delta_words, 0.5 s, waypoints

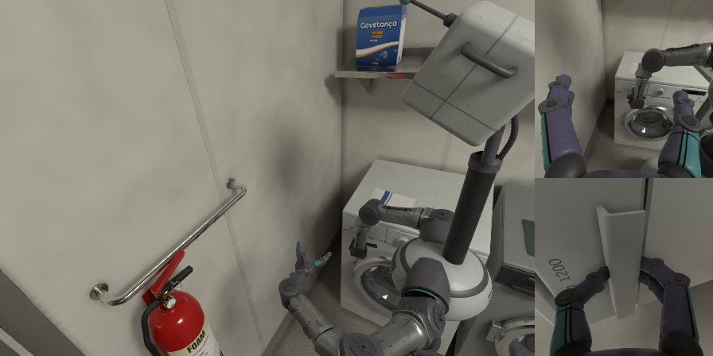R 342 1047 1005, 39 34 86, -13 94 -31, 20, tips 0 -16 96, 8 14 97, -8 15 97. L 55 677 606, 45 7 89, 89 3 -46, 83, tips 0 50 96, 8 -49 97, -8 -49 97. Camera 1803, -7 54 84, 99 13 0

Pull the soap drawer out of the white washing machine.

R left 18 near 27 tipaway 0 close 15t500521489i500482492m500481492 L right 0
